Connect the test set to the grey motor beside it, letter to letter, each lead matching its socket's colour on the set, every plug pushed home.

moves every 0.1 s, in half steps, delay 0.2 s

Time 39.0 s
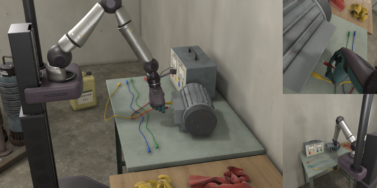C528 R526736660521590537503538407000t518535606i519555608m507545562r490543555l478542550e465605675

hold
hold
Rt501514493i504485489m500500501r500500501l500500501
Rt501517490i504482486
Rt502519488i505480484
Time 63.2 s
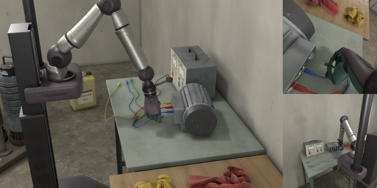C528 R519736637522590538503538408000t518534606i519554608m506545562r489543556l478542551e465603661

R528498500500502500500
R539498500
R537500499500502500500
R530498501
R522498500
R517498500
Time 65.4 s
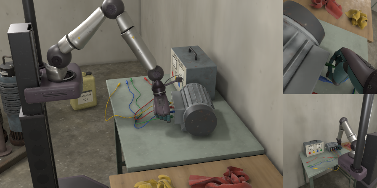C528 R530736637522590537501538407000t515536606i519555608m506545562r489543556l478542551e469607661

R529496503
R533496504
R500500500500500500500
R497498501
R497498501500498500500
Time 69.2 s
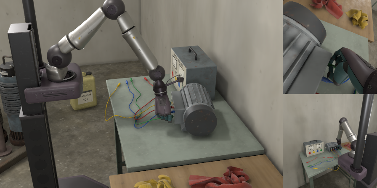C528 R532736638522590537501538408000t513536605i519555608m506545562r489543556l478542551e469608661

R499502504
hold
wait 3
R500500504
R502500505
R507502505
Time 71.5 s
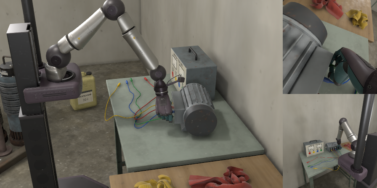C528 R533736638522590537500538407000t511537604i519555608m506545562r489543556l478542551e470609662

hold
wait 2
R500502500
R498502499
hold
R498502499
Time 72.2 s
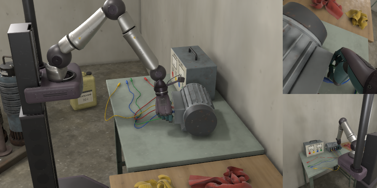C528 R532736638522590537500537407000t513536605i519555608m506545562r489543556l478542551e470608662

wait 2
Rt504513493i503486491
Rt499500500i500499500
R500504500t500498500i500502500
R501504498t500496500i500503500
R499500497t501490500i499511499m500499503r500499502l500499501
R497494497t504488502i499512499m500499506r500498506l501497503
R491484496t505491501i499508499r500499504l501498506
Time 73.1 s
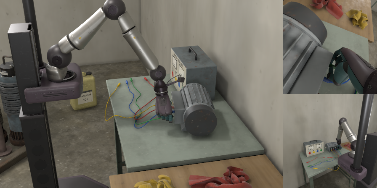C528 R533737638522590537500537407006t512531605i518560608m506545563r489543556l478542551e470608662

R482474495t504499501i500502500m500500506r501497504l501499504
R472468495501500496500t502503500i500499500m500500506r501498504
R461468496500500496500r500499505l500500502
R457472496500500494500t500502500m500500503
R456478498500500494500
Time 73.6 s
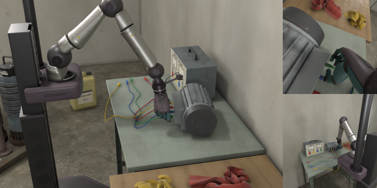C528 R529732637523590537501538407015t517526606i518567607m506544573r490540564l478540556e465604662

R464486499500500494500l501500502
R474492501
R485496501
hold
hold
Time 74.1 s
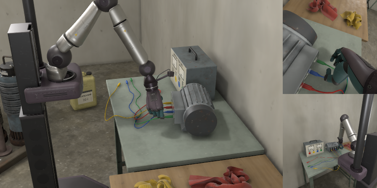C528 R522729637527589537502538407014t517527606i518567607m506544574r490540566l479540559e461599663

hold
R507504498l500499501
R517510496
R530518494
R534522496
R530526501
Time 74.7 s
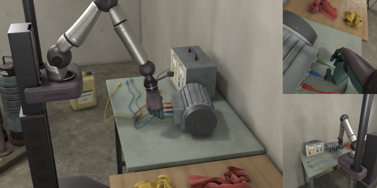C528 R524730637526589537502538407014t517527606i518567607m506544574r490540566l479539560e463601662

R519526505
R510522506
R506516507
hold
hold
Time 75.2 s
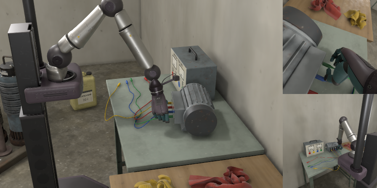C528 R529735637526589537502538407014t517527606i518567607m506544574r490540566l478539560e468606663

hold
hold
Rt500505500i500496500
hold
Ri500496500
Ri500496500
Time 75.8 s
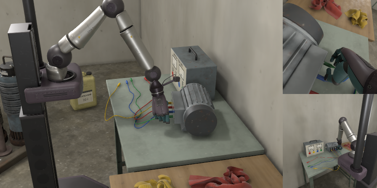C528 R529736638526589537502538407009t517530606i518565607m506544574r490540566l478539560e468606663

Ri500496500
Rt500497500i500495500
Rt500496500i500495500
Ri500495500
Ri501495500
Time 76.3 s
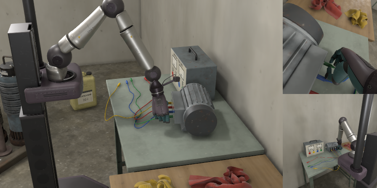C528 R529736638526589537502538407007t517530606i518559608m506544574r490540566l478539560e468606663

Ri501495500
Ri500499500
Rt501507497i501495496m500500499r500500499l500501499
Rt502517493i503487490m500500497r500500497l501500497
Rt503524487i505480484l501500497
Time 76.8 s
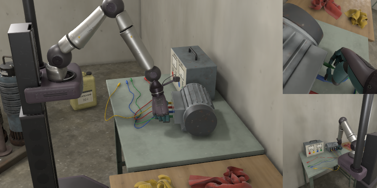C528 R529736638526589537502538407005t517529606i519554608m506544574r490540566l478539560e468606663

Rt503524486i505479483m500500497r500500497l501501497
Rt503525485i506476481m500500497r500500497l501501497
Ri506475480m500500497
Rt503524484i506475479m500500497r500500497l500500498
Rt504524483m500500497l500500498
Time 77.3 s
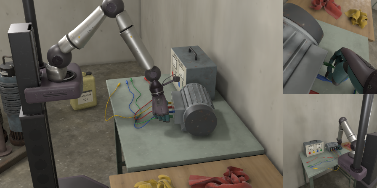C528 R529736638526589537502538407000t517535606i519554608m506544569r490540561l479540555e468606663

Ri507474478m500500497r500501497l500500498
hold
Rm500500497r500501498l500501498
hold
R501498498
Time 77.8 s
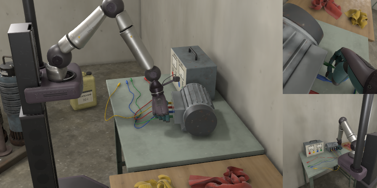C528 R529736638527589537502538407000t517535606i519554609m506544564r490541558l479540552e468606663

R501498496i507474477m500501499r500501499l500501499
R506496496
R510494497
R511496500t504523483r499501499
R514498501501498498500
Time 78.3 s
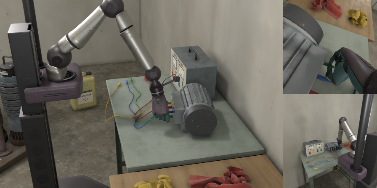C528 R529736638526589537502538407000t517535606i519555609m506545562r490542556l478542551e468606663

R517500500
R518502498
R519500496
R520498497
R522496498t506524482i507475478r500501500
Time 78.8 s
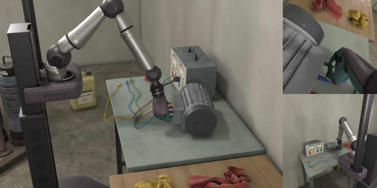C528 R530736637526589537503538407000t515535606i519555609m506545562r489543556l478542551e468607663

R525494501
R527496502
R531498503
R531498503
R534500500
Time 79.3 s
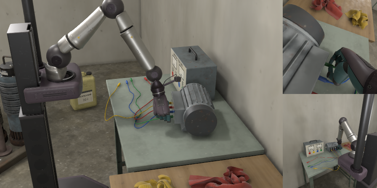C528 R531736637526589537502538407000t513536606i519555609m506545562r490543556l478542551e469607663

R536498501
R540498501
R542496501
R539498500t509523484
R526498499
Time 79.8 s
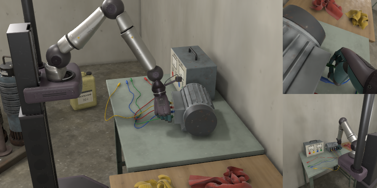C528 R533736638526589537502537407000t511536605i519555609m506545562r490543556l478542551e470608663

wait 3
R523496501
R525496501
hold
hold
R526494504
hold
hold
R528494505
hold
hold
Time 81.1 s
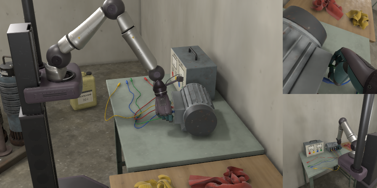C528 R533736638526589537501538407000t510537605i519555609m506545562r490543556l478542551e470608663

R528492506
R527492508
hold
R528492511
hold
R527492513
R528492515
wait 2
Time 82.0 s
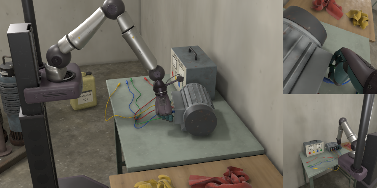C528 R533736638526589537501538407000t510537605i518556609m506545562r490543556l478542551e469608663

hold
hold
R515494510
R508494507
R502496505e496494494
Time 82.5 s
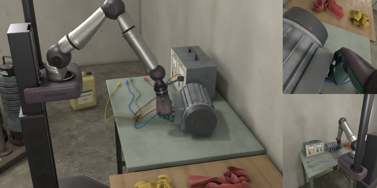C528 R534736638526589537501538407000t511537605i518556609m506545562r490543556l478542551e470608664

R497496503e496494494
Re497496497
R499496504
hold
hold
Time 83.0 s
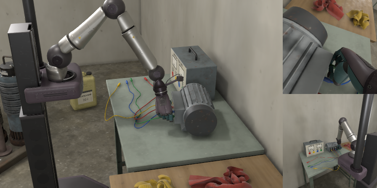C528 R533736638526589537502538407000t513537605i518556609m506545562r490543556l478542551e469607663

R499496504t504512493i503485491
R497498501t499500500i500499500
Rt500498500i500502500
R496498500t500495500i499503499
R494494498t502490500i499510498m500499503r500499502l500499501
R491486496t502483501i498518497m500499506r500500504l501497503
R483472493t503489502i499515499r500499504l500499504
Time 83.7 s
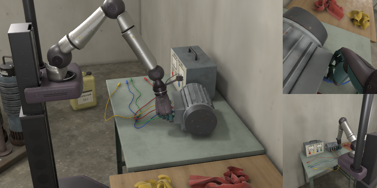C528 R533735638526589537503538407007t513531605i518561608m506545563r490543556l478542551e469607662

R472458494t502495500i499507500m500500506r501497504l501499503
R459446506499494497500t502500500i500500501m500500506r500497504l501500506
R450444524497486497500r500499504
R446452556496472494500m500500503r500501504
R447464587495462492500i500499500r500500502
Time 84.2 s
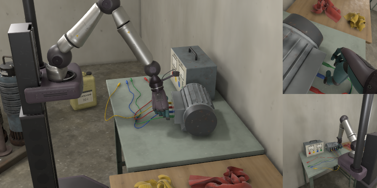C528 R527727639526589537506537407024t516520606i517574608m506544573r490540563l479539558e461599663

R448476611495452490500r500500502
R452484625494448487500
R454486630494446487500
R453488632495444485500
R453492632496444488500
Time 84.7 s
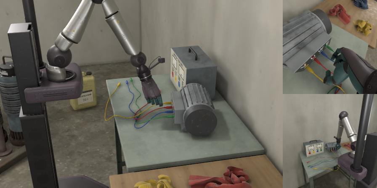C528 R516722661520589541539531414023t516521606i517573608m506544574r490540566l479540559e450592676

R453498632496444488500
R453502632498446489500e459506585
R453508632498446489500e460514585
R452510629500446489500e462518582
R452514629500446489500e463520574
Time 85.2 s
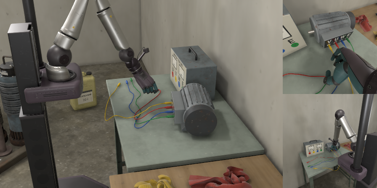C528 R506721690510589545573524436023t516521606i517573608m506544574r490540566l479540559e440592694

R452514629500446489500e464524570
R452516629500446489500
R455520628498450489500
R455526628498454489500
R455534628499458487500e451550586
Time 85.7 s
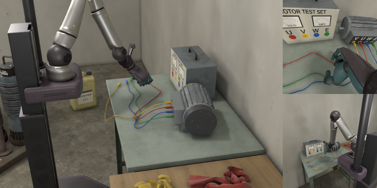C528 R496725718499589546594517470023t516521606i517573608m506544574r490540566l479540559e432597710

R455538626497460486500e444558588
R456542624496462488500e439562586
R455542626496464488500e438564577
R457544623496466488500
R457544616496468488500
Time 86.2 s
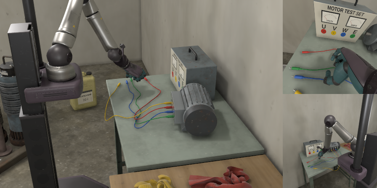C528 R487733746494591542600507498023t516521606i517573608m506544574r490540566l479540559e421608727

R464544600498472489500
R470540576497478490500
R482534547498486495500
R491524524499492497500
R497514507
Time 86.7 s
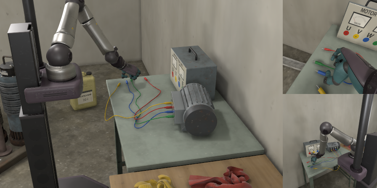C528 R480743766493592538598500518023t516521606i517573608m506544574r490540566l479540559e412620738

R497506501
hold
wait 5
R500496496
hold
hold
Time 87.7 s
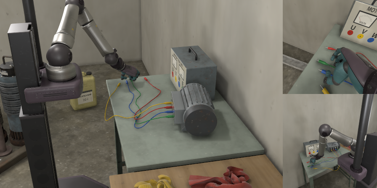C528 R479745767493592538598500519023t516521606i517573608m506544574r490540566l479540559e412622739

hold
hold
R502504507t501505500i501495500
R506510517
R512520530502500501500i501495500
R514526536t500502500i500495500
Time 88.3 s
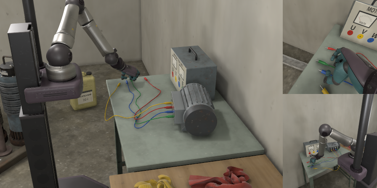C528 R480745768493592538598500519018t517524607i517569608m506544574r490540566l479540559e412623739

R512528535i500495500e504538519
R508526524t500502500i500495500
R503520514t501503500i501495500
R500514506t501504500i501495500
R499510502t500504500i501495500
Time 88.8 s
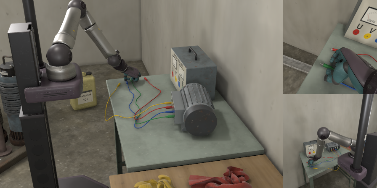C528 R482751775492592538598500519011t518527607i518562608m506544574r490540566l479540559e414629742

R498506499t499504500i500495500
R499504497t498504500i500495500
R499504497t498504500i500495500
Rt499501500i501495500
R500504496t500509495i502491494m500500499r500500498l500500499
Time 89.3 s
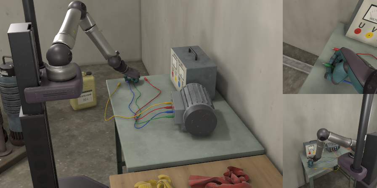C528 R482752776492592538598500519002t519532607i519556608m506544574r490540566l479540559e414631743

Rt502519488i504483487m500500497r500500497l500500497
Rt503527482i506478480
Rt502525483m500500497r500500497
Rt502526482i506476480m500500497r500500497l501501498
Rm500500497l501501498
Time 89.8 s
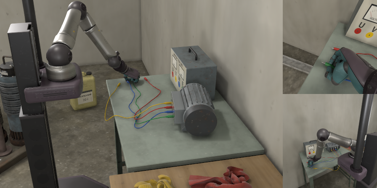C528 R482752776492592538598500519000t519534606i519554608m507544571r490540563l479540557e414631743

Rm500500497r500500497l500501498
hold
Rm500500497r500501497l500500498
R501500498
R501494496m500500497r500501498l500501498
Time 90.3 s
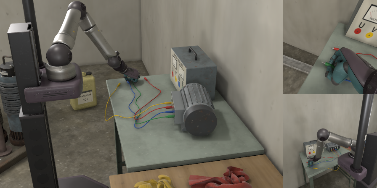C528 R482752776493592538598500519000t519535606i519555608m507544567r490540559l479541554e413631743

R502480494500502500500
R503464493502504501500
R510444480501512503500t502522485i506477482m500501498r499501498l500501498
R517430466500520506500t501518488i504480485m500501498
R532424444501534509500t501514492i504484489m500501498r500501498
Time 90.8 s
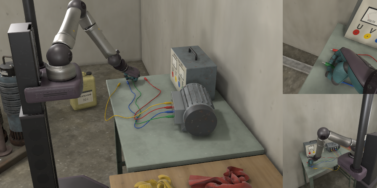C528 R483747774493592539599500517000t519535606i519555608m507544563r490542557l478542552e414626741

R543424427499546513500t500512493i503486491m500501499r500501499
R554430411501556515500r500502500
R558434407502562518500
R562444402502564518500m500500501r500501500
R566454401504564519500t501514492i503485490
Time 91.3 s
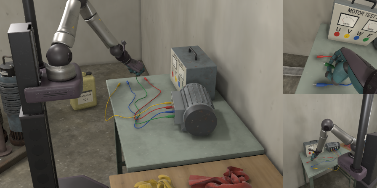C528 R493732760498591541598510483001t518534607i519554609m507546561r490544555l478543550e418610730

R571466399505562519500t501512493i503486491l500499501
R574478398507562520500
R576492399509562521500
R576504399510564519500e578502459
R576516403512564520500e583514464
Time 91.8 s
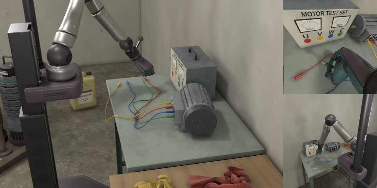C528 R508726739505590544578525442001t518534606i519554609m507546562r490544555l478542551e430604720

R576528403510564519500e585526469
R576536405511562517500e587538476
R575542407511560517500
R572542421509554514500
R568538436508544512500
